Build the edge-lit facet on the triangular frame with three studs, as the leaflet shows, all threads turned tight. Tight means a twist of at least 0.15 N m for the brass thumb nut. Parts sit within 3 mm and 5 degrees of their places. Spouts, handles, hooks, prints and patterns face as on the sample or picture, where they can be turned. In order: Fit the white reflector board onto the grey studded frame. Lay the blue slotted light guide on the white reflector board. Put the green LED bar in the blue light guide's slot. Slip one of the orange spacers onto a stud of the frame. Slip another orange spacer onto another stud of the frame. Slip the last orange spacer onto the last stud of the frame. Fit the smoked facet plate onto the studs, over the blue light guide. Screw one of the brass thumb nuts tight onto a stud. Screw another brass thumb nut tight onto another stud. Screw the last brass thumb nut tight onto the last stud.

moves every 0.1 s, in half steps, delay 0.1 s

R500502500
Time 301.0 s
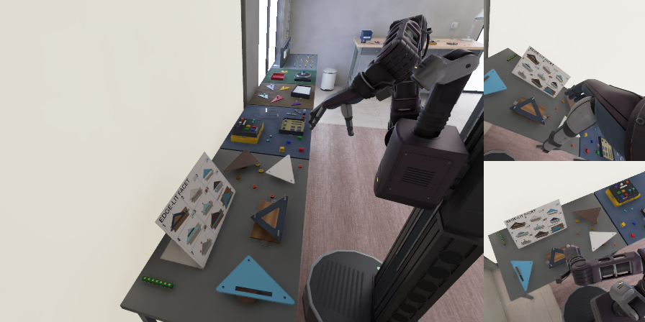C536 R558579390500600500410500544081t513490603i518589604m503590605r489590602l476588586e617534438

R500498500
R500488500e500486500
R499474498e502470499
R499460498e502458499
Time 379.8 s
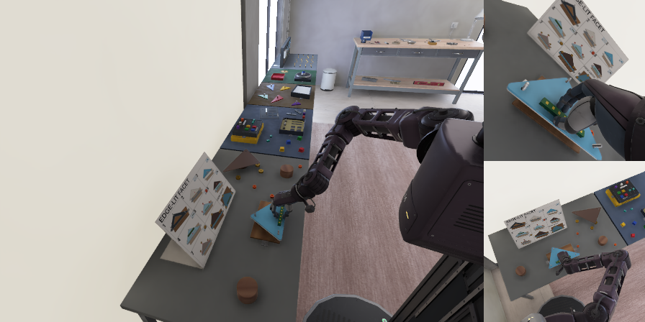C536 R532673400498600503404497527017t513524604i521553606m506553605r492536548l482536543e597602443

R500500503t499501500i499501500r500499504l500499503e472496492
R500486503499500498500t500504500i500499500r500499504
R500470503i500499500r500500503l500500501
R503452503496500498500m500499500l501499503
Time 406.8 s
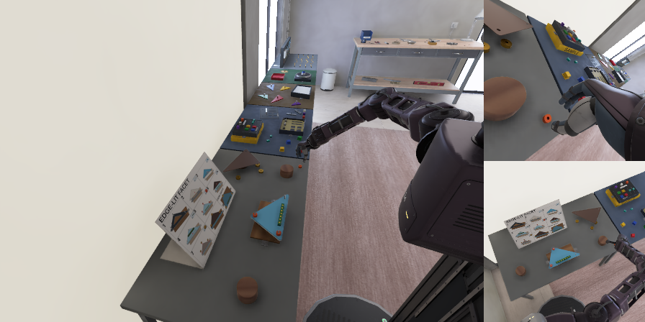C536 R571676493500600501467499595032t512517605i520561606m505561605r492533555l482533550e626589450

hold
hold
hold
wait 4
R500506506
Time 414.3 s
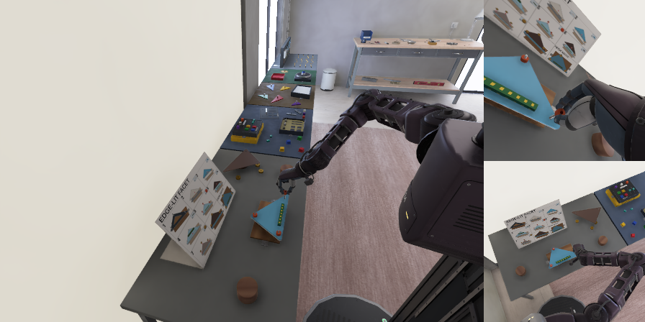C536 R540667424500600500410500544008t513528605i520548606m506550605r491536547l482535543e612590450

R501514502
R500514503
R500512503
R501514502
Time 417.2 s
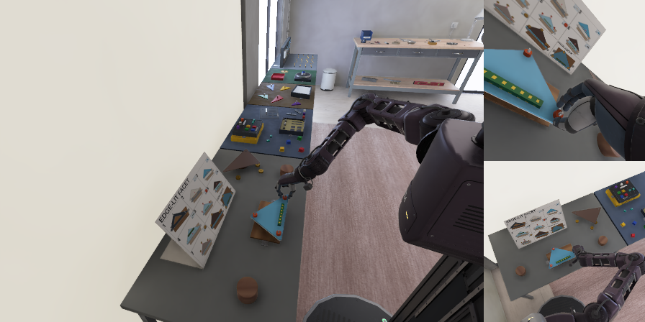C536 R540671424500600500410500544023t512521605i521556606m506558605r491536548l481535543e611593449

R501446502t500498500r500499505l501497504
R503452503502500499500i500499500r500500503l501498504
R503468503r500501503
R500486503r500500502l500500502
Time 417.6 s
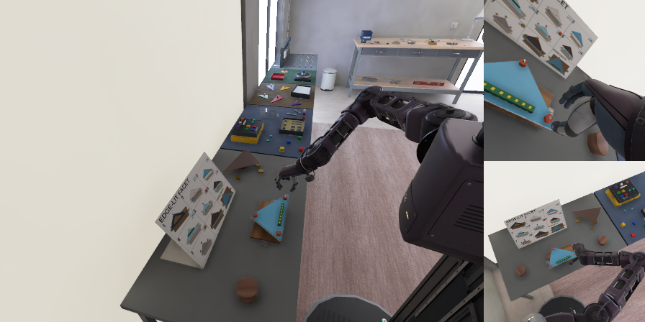C536 R541661424500600501410500544032t512517604i520562605m506561605r491535553l482532548e614587451

hold
hold
Rr500499501
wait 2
R498502504503494497500t500505500i500495500m500495500
R494502505509488495500
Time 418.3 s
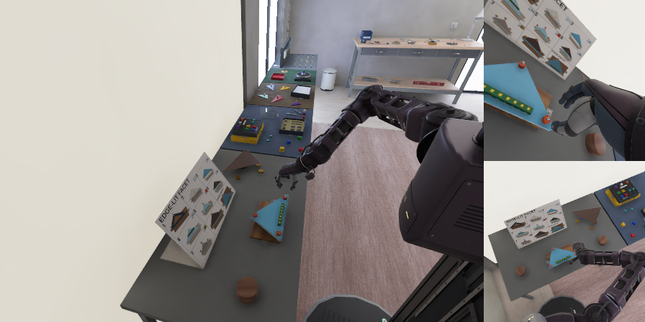C536 R540660424500600500410500544032t512517604i520561605m506561605r491534555l482532550e614586451

R487500506521478490500i500495500m500495500
R481500509531470486500t500504500i500495500m500496500
R477500510537464481500t500501500i500499500m500499500
R475500511540460479500t501506498i499497499m500497499r500500499l500501499
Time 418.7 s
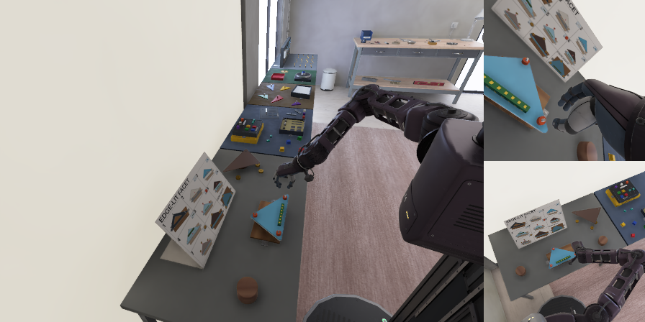C536 R538660426506599514405501531021t513522604i520555605m506556605r491534555l482532550e609586450

R477500510540460479500t500501500i500499500m500499500r501500500l500501500e419480483
R477500510540460476500t500506498i500496499m500497499r500500499
R475498511539460474500t501510498i499495499m499495499r500500498l501500498
R475500511537460473500t500500501i500501500m500499500r500500501l500499501
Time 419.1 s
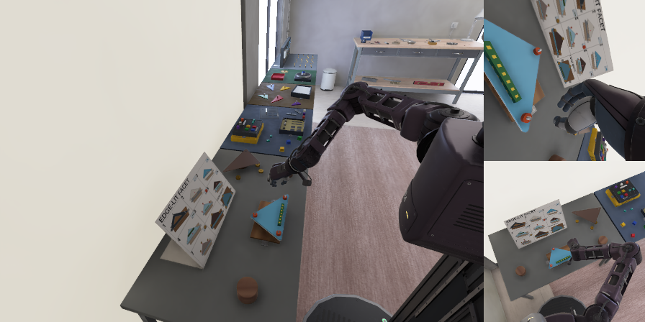C536 R533659428512589543401511505015t513526604i520553605m505553605r492534555l482533549e598582448

R475500511536460471500t500502500i500499500m500498500r500501500l501500500
R478502511537462470500t499494502i501503501m500503501r500500502l500500501
R478502511536462468500
R478500511535462467500l500500501
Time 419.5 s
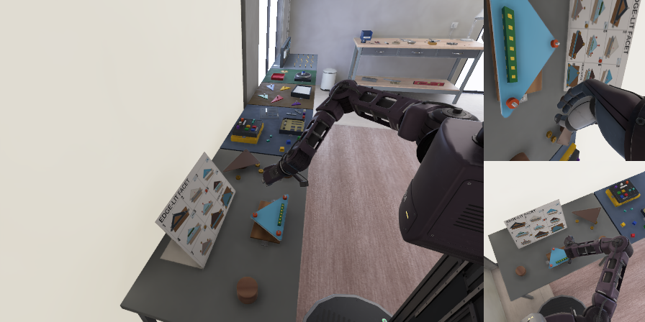C536 R528658431513572568407533484009t513529604i520551605m505551604r492534555l482533549e586579445

R478500511534462465500e436490463
R479502513534462465500e440492462
R481502514531462465500e440490459
R481500514529462464500e442488458
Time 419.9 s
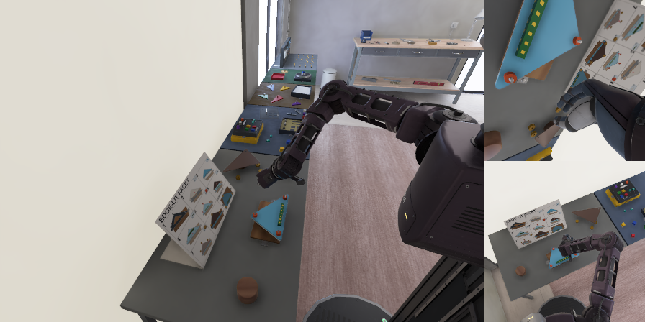C536 R523657434507550586425559472015t512526605i520553605m505553605r492534556l482533550e577577439

R481502514530464461500
R481498514528464459500
R481500514527464458500
R481500514525464459500
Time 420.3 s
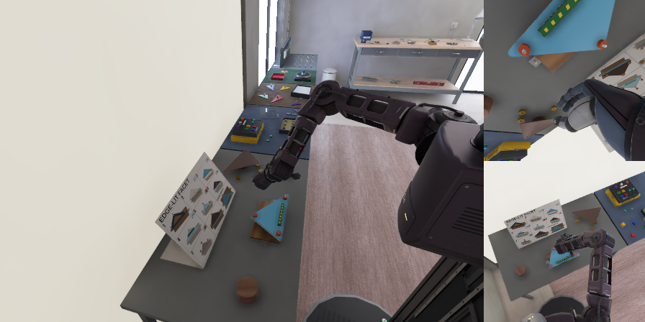C536 R518656437494531595452583470015t512526605i520553605m505553605r492534556l482533550e569575433

R482500513523464459500
R483498514523466459500
R485498513518470463500
R489500512515476468500
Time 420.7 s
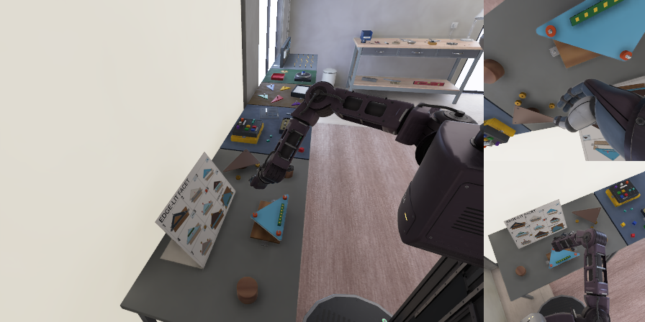C536 R513655439477518596486596478015t512526605i520553605m505553605r492534556l482533550e562574427

R494500508510484478500
R497500505505490488500
hold
R503502503502498499500
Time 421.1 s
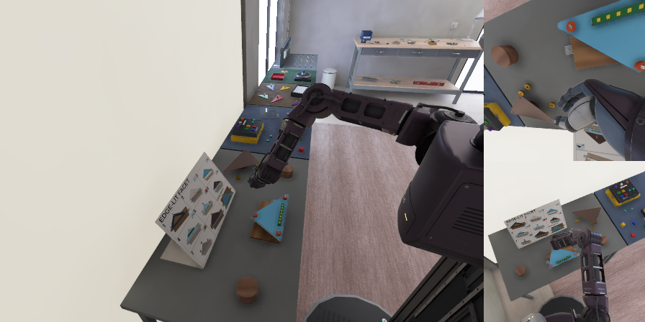C536 R511655441468516593505599485015t512526605i520553605m505553605r492534556l482533550e560574424

hold
hold
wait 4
R504500502
hold
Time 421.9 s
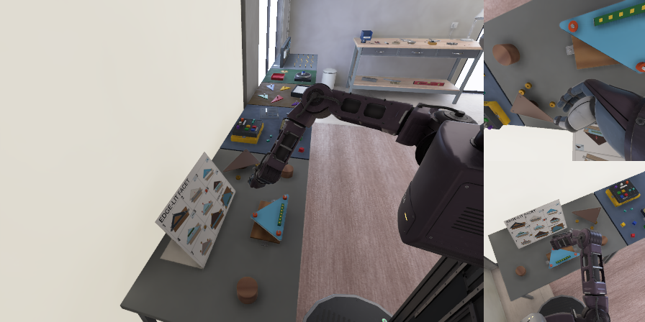C536 R511655441467516593506599486015t512526605i520553605m505553605r492534556l482533550e560574424

hold
hold
B502497500
B508487500
B517473501
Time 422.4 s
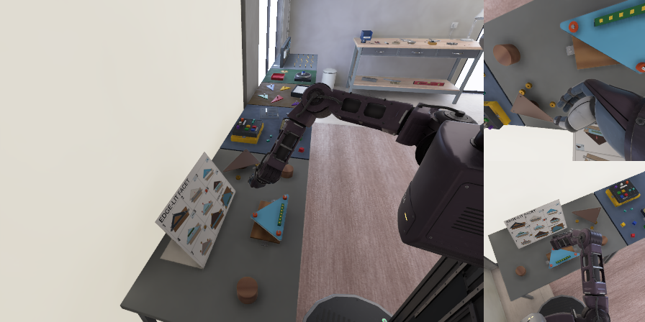C536 R511654441467515593506599486015t512526605i520553605m505553605r492534556l482533550e560573425

B524462501
R499508511 B527456501
B527456501
B525461501
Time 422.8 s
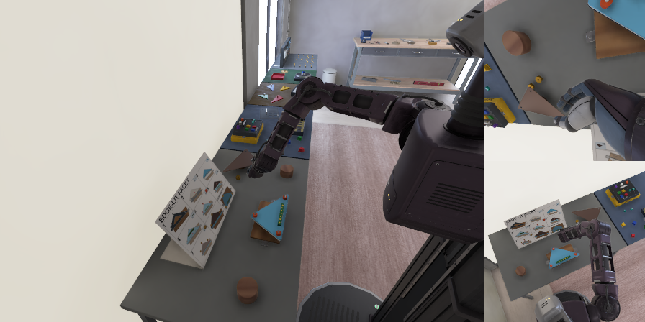C536 R509655459467516593505599485015t512526605i520553605m505553605r492534556l482533550e558573442

B518471501
B510484501
hold
hold
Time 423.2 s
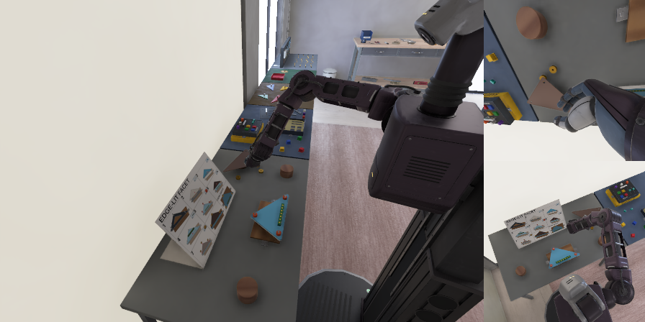C536 R508654474466516593505599485015t512526605i520553605m505553605r492534556l482533550e555574456

hold
hold
hold
hold
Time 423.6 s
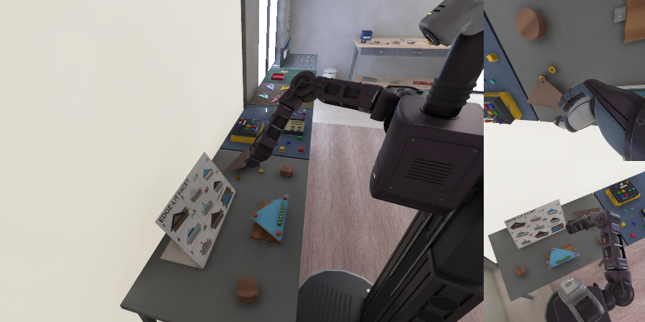C536 R507654473466515593505599486015t512526605i520553605m505553605r492534556l482533550e554574456

hold
hold
hold
hold
hold
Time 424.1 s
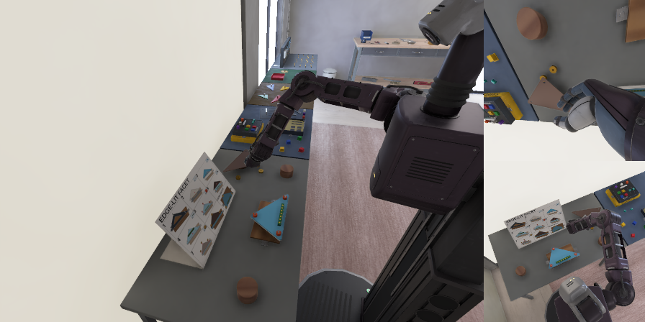C536 R507654473466515593505599486015t512526605i520553605m505553605r492534556l482533550e555574456

R492516507e499510498
R488532511
R489556512e504558502
R492570512e510572502
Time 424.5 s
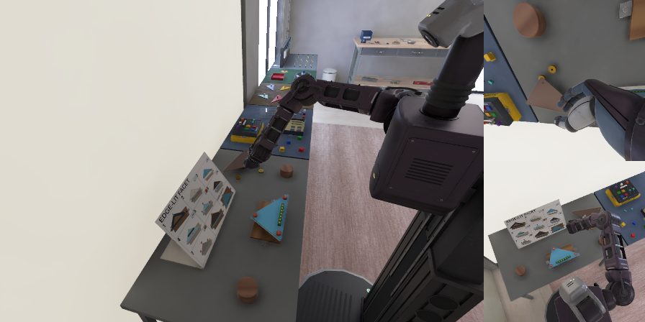C536 R506658474466515593505599486015t512526605i520553605m505553605r492534556l482533550e555578456

R496564511e510562499
R498544507e505538496
R498524504
hold
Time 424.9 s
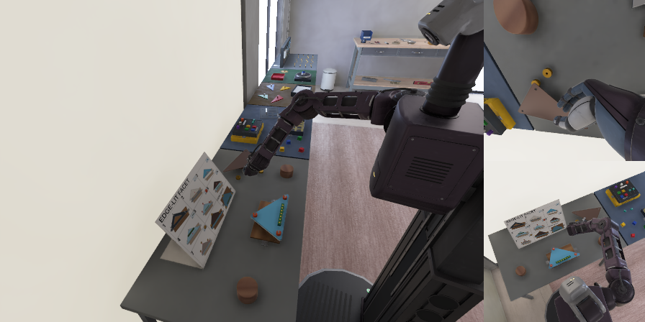C536 R505668476467515593506599486015t512526605i520553605m505553605r492534556l482533550e557591457

hold
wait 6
R494506502
R493506504
hold
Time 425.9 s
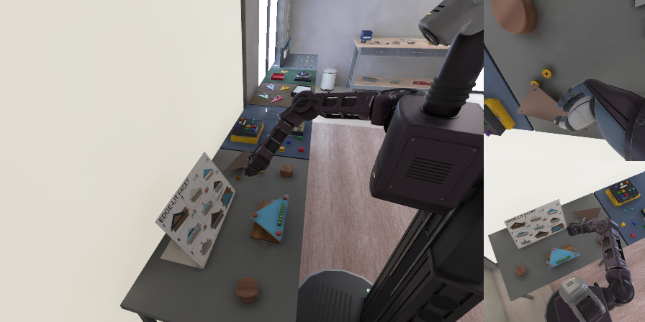C536 R505669476466515593505599486015t512526605i520553605m505553605r492534556l482533550e557592457

R497506503
hold
hold
R498516507
R498528510e500518494
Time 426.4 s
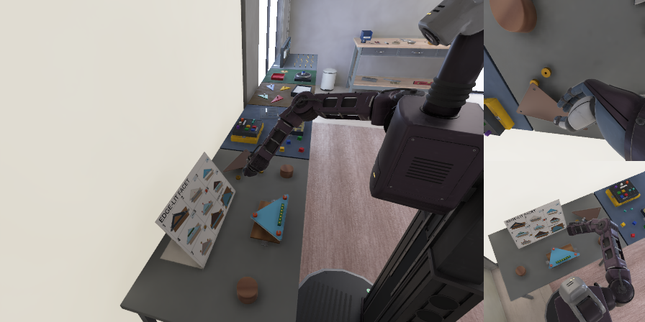C536 R505669476466515593505599486015t512526605i520553605m505553605r492534556l482533550e557592456

R499542514e510536496
R497550518e513544494
R496548522497500500500e508542491
R493538525e506532492
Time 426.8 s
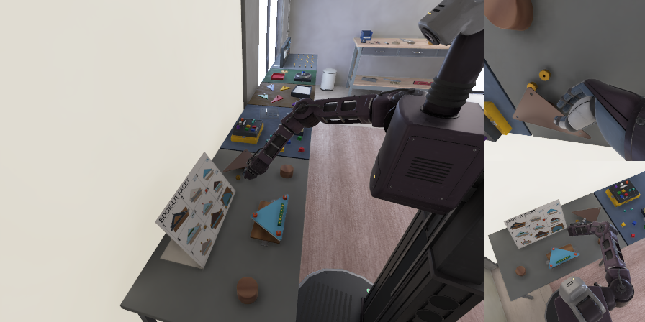C536 R505676478467515593505599486015t512526605i520553605m505553605r492534556l482533550e559600455

R490522528e509520498
R490512528500500500500e506512500
R491508524
R490506519
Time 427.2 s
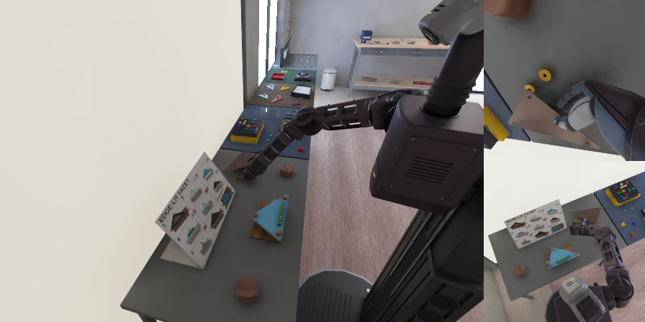C536 R504680483467516593506599485015t512526605i520553605m505553605r492534556l482533550e561606454

hold
R495506507
hold
hold
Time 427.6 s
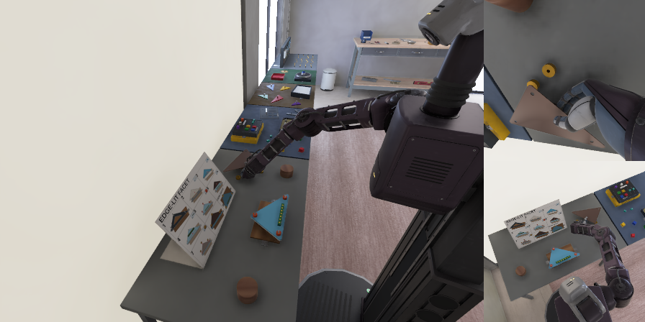C536 R503680485467516593505599485015t512526605i520553605m505553605r492534556l482533550e561607454

hold
Rt500506500i500496500m500496500
hold
Rt500506500i500495500m500495500
Rt500505500i500495500m500495500
Rt500505500i500495500m500495500
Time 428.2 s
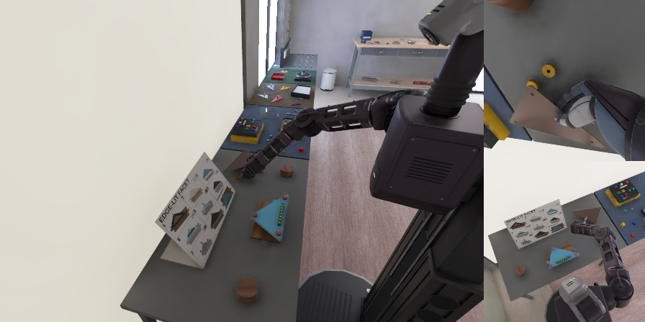C536 R503680485467516593505599485006t513531605i520549605m505549605r492534556l482533550e561607454

Rt500505500i500495500m500495500
R497498503501500502500t500502499m500497500
R497482503504500502500t502518492i498493497m500493496r500500498l500500499
R497458503508500503500t504532481i496485492m499486490l500500498
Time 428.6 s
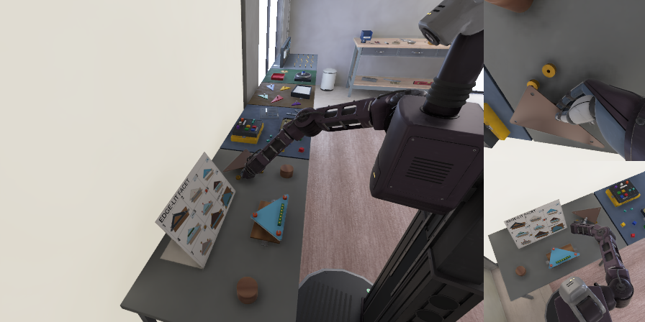C536 R503680485467516593505599485000t513534605i521545606m505545606r492534556l482533550e561607454

R498434504512500505500t507540472i494479488m498481486r500500497
R500416503515500505500t507537473i496478487l501500498
R500410503518498505500r500500498l501500498
R503424497515488505500r500500498
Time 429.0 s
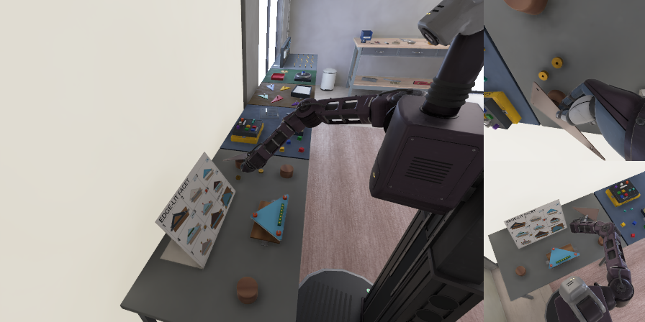C536 R503667485466508594502600493000t513536604i518545605m505545604r492533553l482533548e562598460

R511450491510476505500i496480489r500500498l500500498e518448532
R518476484505466503500e527456534
R521494484503462500500t505538473r500500498l500500498e529472530
R521502484502462499500e533482529
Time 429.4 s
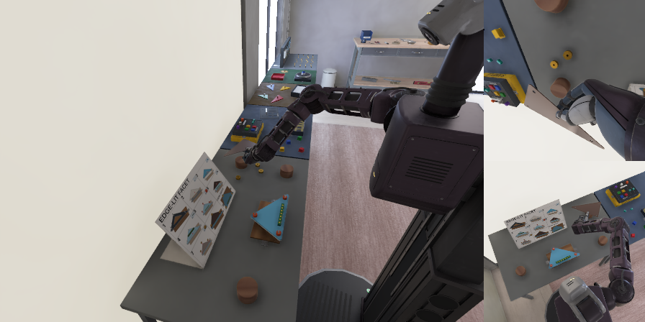C536 R505655483452500588499600500000t513536604i519544605m505545604r492533551l482533546e567589467

R520504483500462500500r500500498l500501498e543494531
R520504483500460500500e553502533
R520504483501460502500e556508531
R518504484501460502500r500501499l500501499e556506528
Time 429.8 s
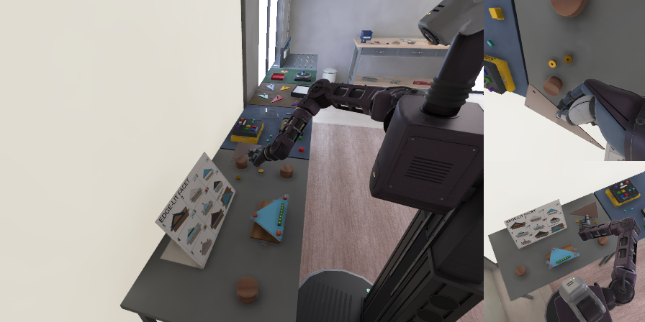C536 R508655478430500571500600500000t513536604i519545605m505545604r492533549l482534544e577588474

R518504484500462500500e556504525
R519502486500462500500e559506522
R519504486500460500500e560506520
R519504486501460502500r499501499e558500518
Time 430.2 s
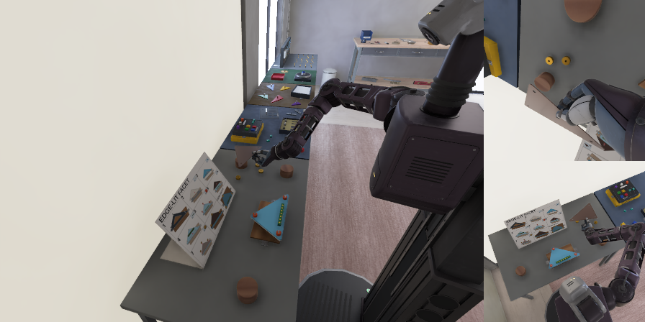C536 R512655473413500550500600500000t513536604i519544605m505545604r492534548l482535543e589589479

R518504484501460502500
R517502486500462503500
R517502486498460501500
R517504486500460500500t504537474r500501500
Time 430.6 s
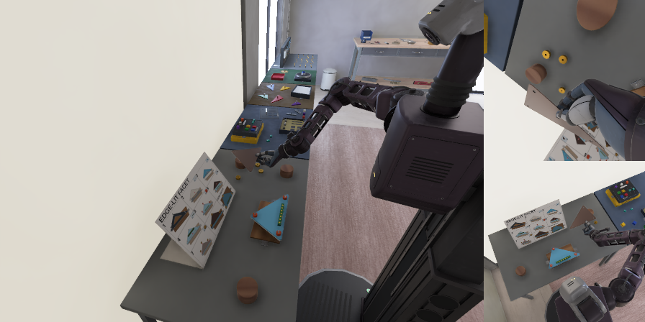C536 R516655469403499524499600500000t513536604i519545605m505545604r491535547l482535543e600589482

R517504486500460500500
R517504486500462500500
R515504487500462503500
R515506487500460503500
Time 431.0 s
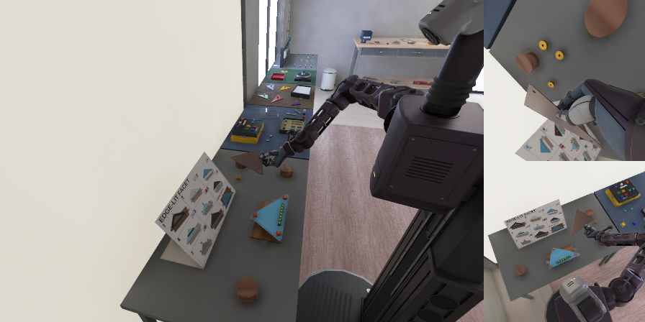C536 R519654464400500496500600500000t513536604i519544605m505545604r491536547l482535543e608588484

R515506487500460500500
R516508488500462500500
R515508490500462500500
R516508488500460500500
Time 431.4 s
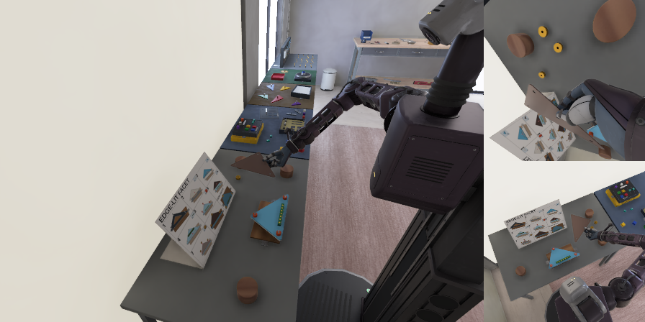C536 R523655460405500469500600500000t513536604i519544605m505545604r491536547l482535543e615591484

R514502485498460501500
R514502485498460501500
R511502485498460501500
R512504487498460501500
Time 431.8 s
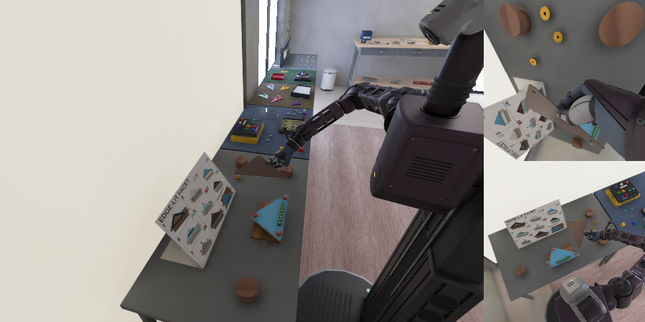C536 R527655455417500444500600500000t513536604i519544605m505545604r491536547l482535543e618595483

R514504485498462501500
R512504484498462501500
R512502484498462501500
R511502485500462500500
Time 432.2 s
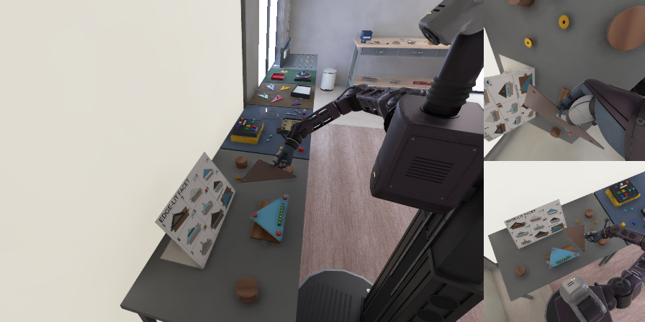C536 R530655450436499423500600499000t513536604i519544605m505545604r491536547l482535543e615597482

R511504482500460500500t503537474i496481489m498481487
R511506482500460500500
R511504482498460501500
R510502484498460501500i495482490
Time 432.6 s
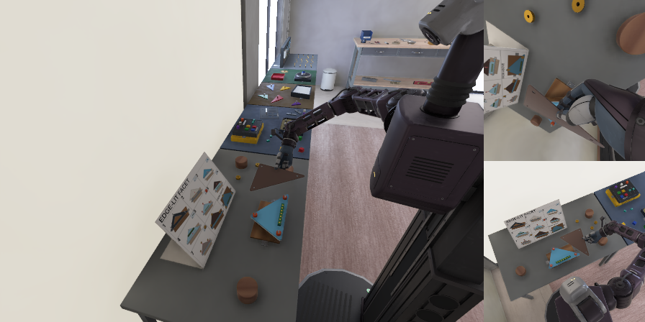C536 R534655446459500409500600500000t513536604i520544605m505545604r491536547l482535543e610598482

R511504482498462501500
R510504481500462500500
R510504481500460500500i495484491
R510502481499460498500
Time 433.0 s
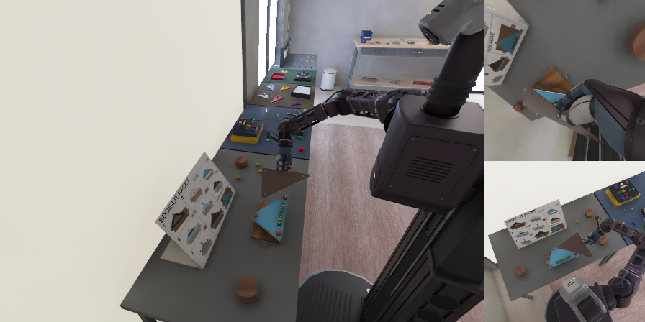C536 R537655441485500401500600500000t512536604i521544605m505545604r491536547l482535543e603600480

R510504481499462498500e462494493
R508504485498468501500e465484496
R505504490498478501500
R502502496500488500500
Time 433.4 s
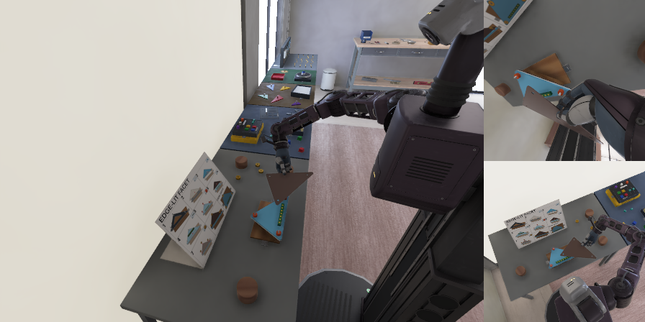C536 R540655437512500401500600500000t512536604i520544605m505545604r491536547l482535543e594600478

R500502500499494498500
hold
hold
hold
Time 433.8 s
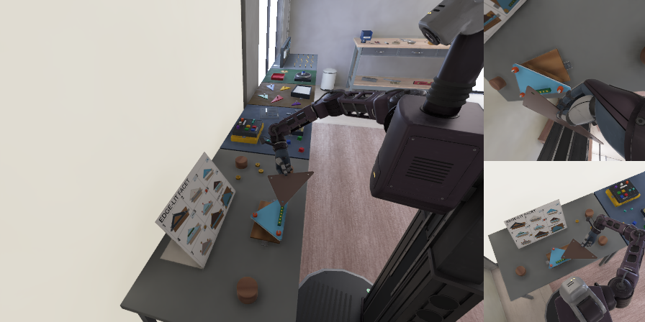C536 R541655436518499402500600500000t512536604i520544605m505545604r491536547l482535543e592599478

B500499504
B500496515
B501492530
B501489545
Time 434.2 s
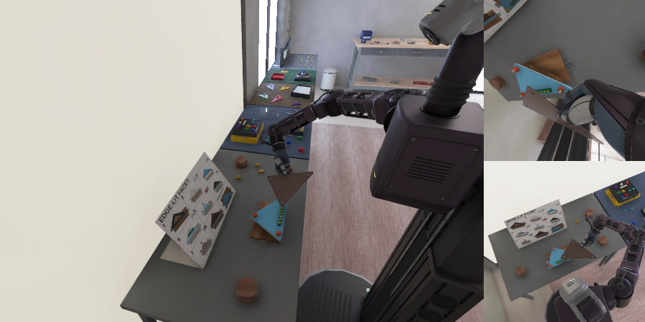C536 R540654435519500402500600500000t512536604i520544605m505545604r491536547l482535543e591599478

B501486557
B502484564
B502483567
B503481570
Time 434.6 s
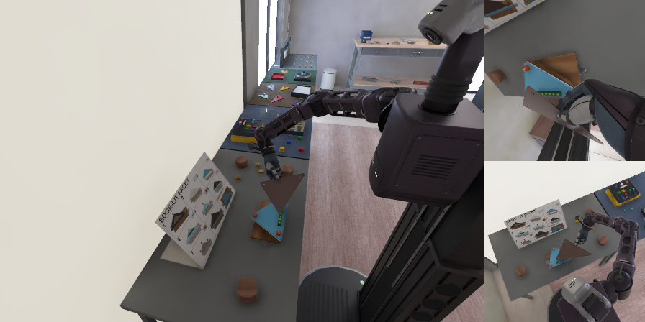C536 R531655428535499406501600499000t512536604i520544605m505545604r491536547l482535543e575599478

B502483565
B501487556
B501491545
B501494531
